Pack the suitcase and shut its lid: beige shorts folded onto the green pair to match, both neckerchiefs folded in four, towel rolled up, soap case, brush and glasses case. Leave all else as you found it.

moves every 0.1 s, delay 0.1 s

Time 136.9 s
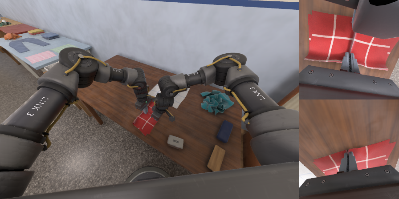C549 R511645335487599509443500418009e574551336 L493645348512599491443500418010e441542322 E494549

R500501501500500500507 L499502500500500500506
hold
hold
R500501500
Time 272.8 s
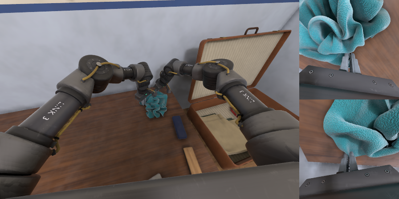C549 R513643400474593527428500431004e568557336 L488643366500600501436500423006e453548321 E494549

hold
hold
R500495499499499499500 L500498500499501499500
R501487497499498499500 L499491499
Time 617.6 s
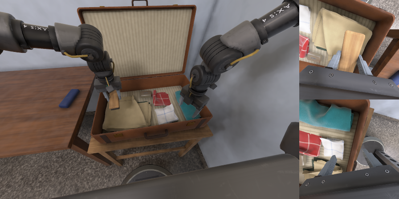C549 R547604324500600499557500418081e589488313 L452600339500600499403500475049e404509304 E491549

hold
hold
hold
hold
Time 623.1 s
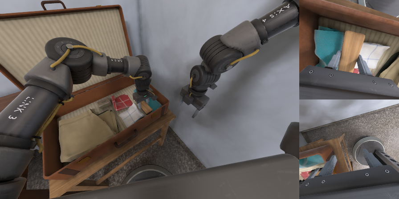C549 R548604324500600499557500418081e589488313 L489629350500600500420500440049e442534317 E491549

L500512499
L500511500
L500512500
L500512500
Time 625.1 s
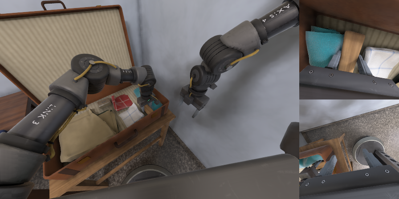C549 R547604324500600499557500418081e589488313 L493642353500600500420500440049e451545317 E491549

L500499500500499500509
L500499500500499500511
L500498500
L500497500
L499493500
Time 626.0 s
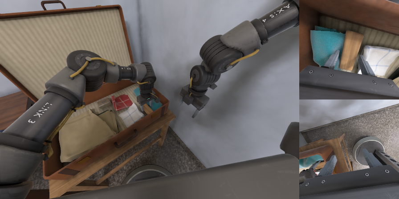C549 R548604324500600499557500418081e589488313 L493637353500600500420500440060e449542317 E491549

L494470500500500500508
L489470502
L487472503499501500503
L483474504e487478497
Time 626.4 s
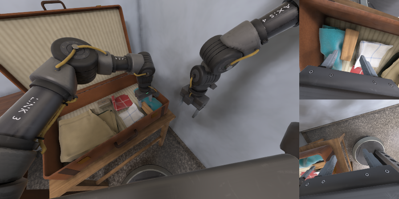C549 R547604324500600499557500418081e589488313 L491624353500600501420500440068e446533317 E491549

L483478503500500500503
L481479503
L479481503
L476482503
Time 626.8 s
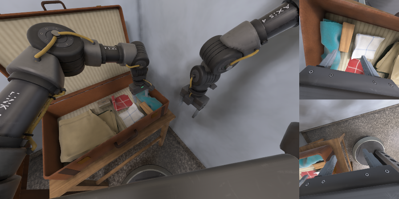C549 R547604324500600499557500418081e589488313 L484615354500600500420500440074e440526316 E491549

L474483503500500500505
L472485502
L471487502
L475490502
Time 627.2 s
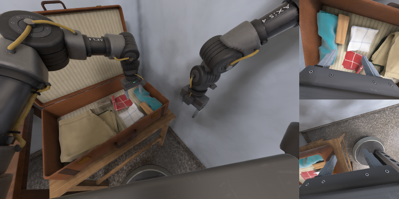C549 R547604324500600499557500418081e589488313 L474608356500600501420500440079e431520314 E491549

L481494502
L490497501
hold
hold
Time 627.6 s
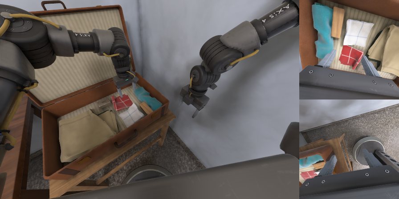C549 R548604324500600499557500418081e589488313 L466605356500600500420500440079e425518313 E491549

hold
hold
B500500501
B500500510
B500500527
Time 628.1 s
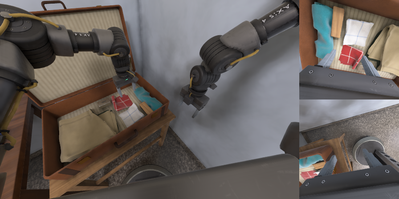C549 R547604324500600499557500418081e589488313 L466605356500600500420500440079e425518313 E491549

L498500500 B500500546
R497499500 B500500559
L497500499500499499500 B500500564
L499500499 B500500559
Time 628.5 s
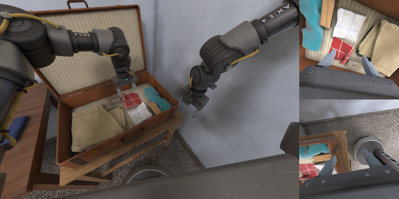C549 R547604324500600499557500418081e591488311 L465605356500600500420500440079e427518315 E491549

R501500500 B500500549
B500500531
L502500500
R502500499 L503500500
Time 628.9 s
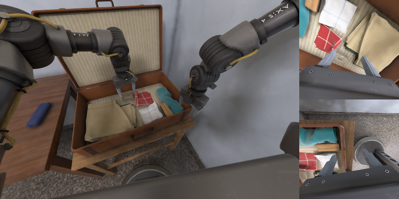C549 R547604324500600499557499418081e589488313 L466605356501600500421501439079e424518313 E491549

hold
hold
R499500500
hold
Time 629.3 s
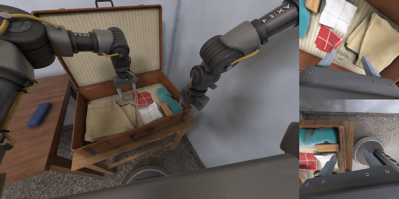C549 R547604324500600499557500418081e589488313 L466605356500600500421501439079e424518313 E491549

hold
hold
L490499497500502500500
L477497493501503500500
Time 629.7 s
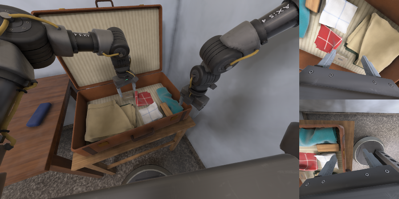C549 R547604324500600499557500418081e589488313 L466605356500600500421500439079e424518313 E491549

L461495489501505501500
L452494486501507501500
L447495485501508501500
L446495485501508501500
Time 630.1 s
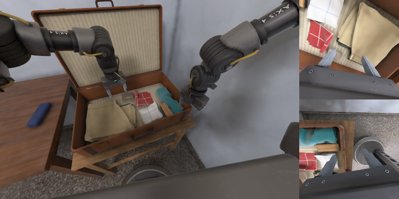C549 R547604324500600499557500418081e589488313 L450603351499600502416501446079e411516310 E491549

L447495485501508501500e455491477
L446495485501508501500e457491475
L447495485502508501500e458493473
L446496485501508501500e459496472
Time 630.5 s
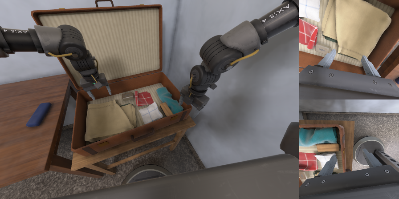C549 R547604324500600499557500418081e589488313 L428601345499600504410501456079e392513301 E491549

L447497485501508501500
L447497485501508501500
L447498485502507501500
L446498485502506501503
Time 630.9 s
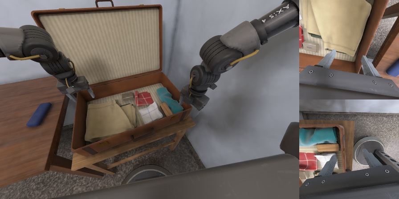C549 R547604324500600499557500418081e589488313 L407600339498600506406501466079e376512289 E491549

L447498486501504501500e472502469
L448498487501503501500e475502469
L447498487502503501500e475504468
L447498486502503501500e476506468
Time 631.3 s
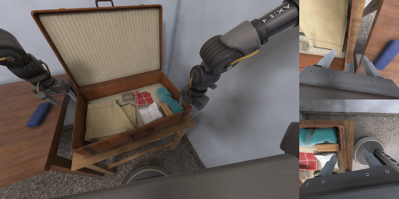C549 R547604324500600499557500418081e589488313 L385599333498600509404501472082e364513275 E491549

L447499486502503501500e479507469
L446499486502503501503
L447499486502503501500
L448498487502503501500
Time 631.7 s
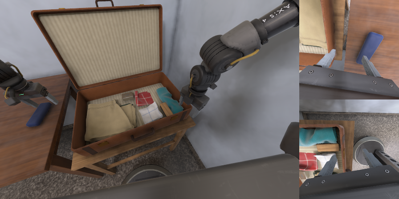C549 R548604324500600499557500418081e589488313 L363599327498599512403501477085e355516262 E491549

L457499489501503501500
L468500492501502501500
L484500495
hold
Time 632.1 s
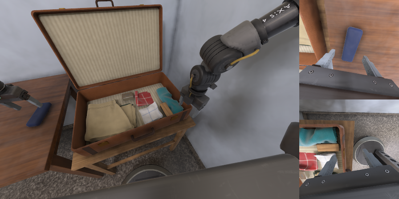C549 R548604324500600499557500418081e589488313 L347599323498599514402501480085e350520254 E491549

L500499500
hold
hold
hold
hold
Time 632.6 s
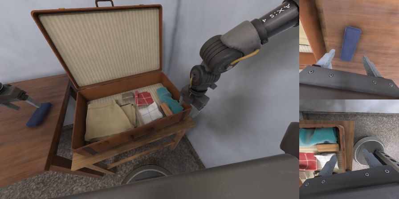C549 R548604324500600499557500418081e589488313 L347599323497599514402500480085e349520253 E491549

L501500501
hold
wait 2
L500504500500500500497
L500508500501500500495
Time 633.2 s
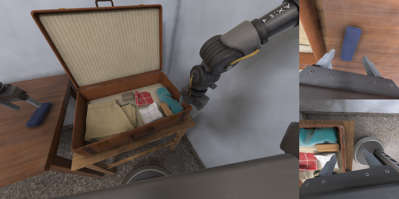C549 R547604324500600499557500418081e589488313 L347599323497599514402500480085e350520253 E491549

L500514501
L500518501502500500496
L500520502502500501500e495515499
L500520501502500501497e494518498
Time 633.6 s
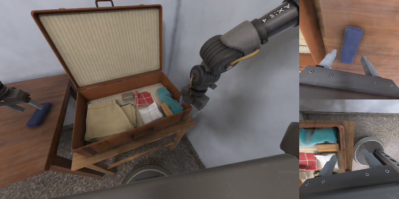C549 R547604324500600499557500418081e589488313 L347604324497599515402500480076e349523253 E491549

L500520501
L500520500
L501516500
L500511500
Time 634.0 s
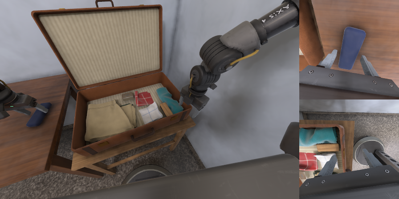C549 R548604324500600499557500418081e589488313 L347612324496599517402500480073e347529253 E491549

L500506500
hold
hold
L501499500500501500471
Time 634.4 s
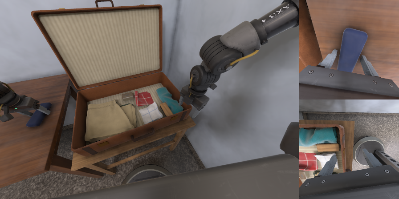C549 R547604324500600499557500418081e589488313 L347616324496598517402500480073e347530254 E491549

hold
L500500500500500500500
hold
hold
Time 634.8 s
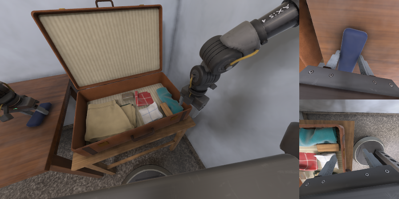C549 R547604324500600499557500418081e589488313 L347615324496598517402500481054e347530254 E491549

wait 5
L501488499
L503476500
L510467502
L520468505
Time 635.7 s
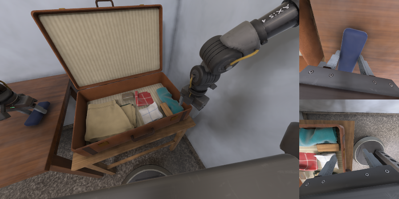C549 R548604324500600499557499418081e589488313 L348611324497598517402500481054e347529253 E491549

L536475512
L549483518
L554492519500498500500
L552497519500497499500
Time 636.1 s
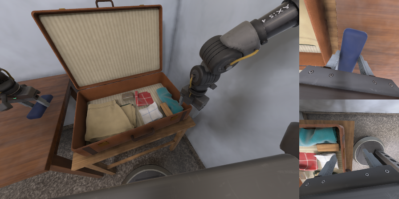C549 R548604324500600499557500418081e589488313 L360601328496598517402499480054e351523258 E491549

L550499519500496499500
L549500519500495499500
L548500519500494500500e526490534
L549500520500494500500
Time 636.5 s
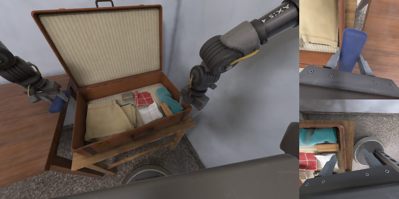C549 R548604324500600499557500418081e589488313 L381600336495598517403500475054e358520271 E491549

L550499520500494500500
L550500519500495500500
L549499519500495500500
L548500520500494499500e537494530
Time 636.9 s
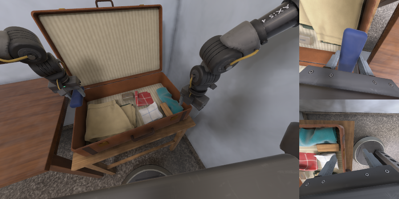C549 R547604324500600499557500418081e589488313 L401600344494598516406499467054e371517286 E491549

L550499520501494499500e543488528
L549499520501494500500e546489527
L549499520500495500500e547495526
L550500521500495500500
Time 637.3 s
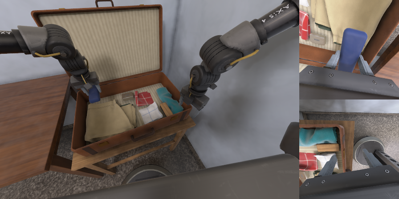C549 R547604324500600499557500418081e589488313 L421600353493598516409500459054e388513298 E491549

L550500522500494500500
L548499521501494500500
L540499517501496500500
L530500512501497500500
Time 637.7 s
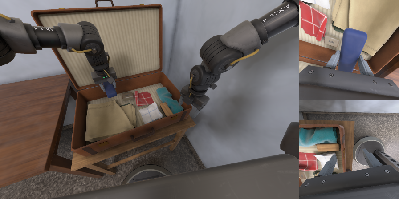C549 R547604324500600499557500418081e589488313 L441600362491599515412500452054e407514308 E491549

L515500506
L505500502
hold
hold
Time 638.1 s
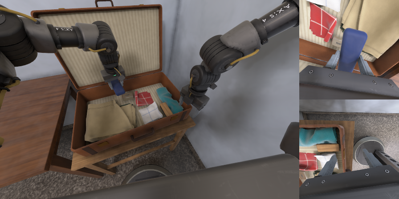C549 R547604324500600499557500418081e589488313 L449600365491598515414500449054e415515310 E491549

L500499500
hold
hold
L499499500
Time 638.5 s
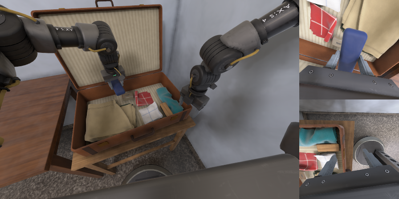C549 R547604324500600499557500418081e589488313 L449600365491598515414500449054e416515311 E491549

hold
hold
L500499500
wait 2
B500500496
B500500482
L501499500 B500500464
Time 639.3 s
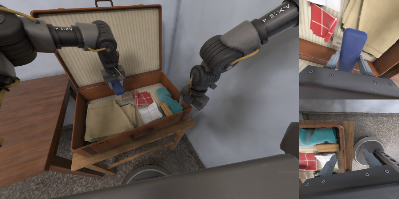C549 R548604324500600499557500418081e589488313 L448600365491598515414500449054e415515310 E491549

R502500499 L503499500 B500500447
B500500438
R502500499 L502500500 B500500434
B500500441
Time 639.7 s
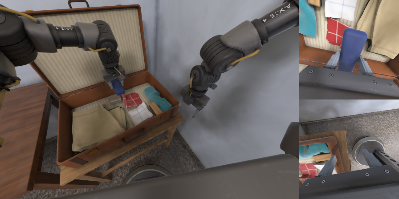C549 R548604324500600499557499417081e587488315 L449600365491598515414500449054e413515308 E491549

B500500452
B500500468
hold
R498500501 L497499499
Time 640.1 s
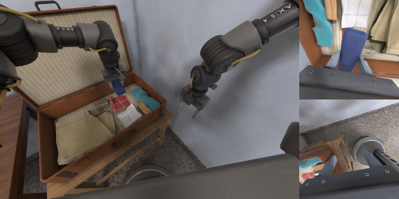C549 R548604324500600499557500418081e589488313 L449600365491598515414500449054e415515310 E491549

hold
hold
L501500500
hold
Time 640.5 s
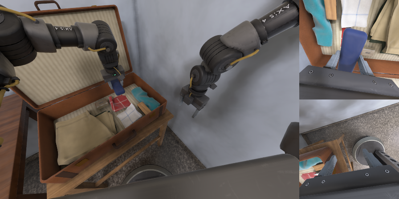C549 R548604324500600499557500417081e589488313 L448600365491598515414500449054e416515310 E491549

hold
hold
L504503505500498500500
L509507512500496500500
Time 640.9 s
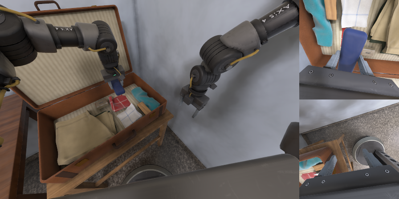C549 R548604324500600499557500418081e589488313 L449600365491598515414500449054e416515311 E491549

L514514519500494500500
L515519522500493500500
L513523521500493500500
L511525518500494500500
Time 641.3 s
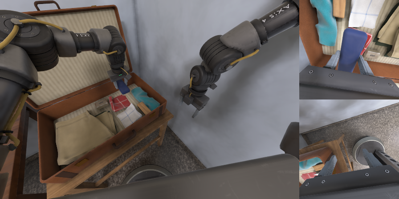C549 R547604324500600499557500418081e589488313 L454606373490599514419500442054e425521314 E491549

L509527516501496500500
L508529514
L506533511
L505534509
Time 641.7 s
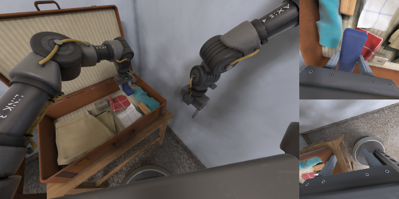C549 R547604324500600499557500418081e589488313 L457617379489599513422500438054e435531317 E491549

L502529506
L501521504
L499512501
L500504500
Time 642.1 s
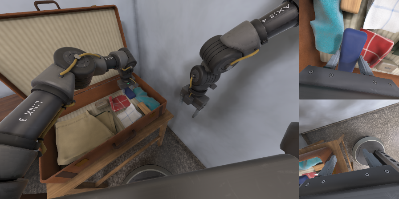C549 R547604324500600499557500418081e589488313 L458628381489598514421500438054e440541318 E491549

hold
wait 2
L500502500
L500504499
L499508499
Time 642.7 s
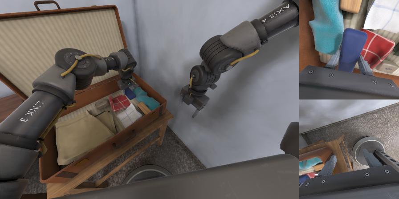C549 R548604324500600499557500418081e589488313 L458629382489598514421500438054e441542318 E491549

L499509500
L499511500
L500511499
L500511499
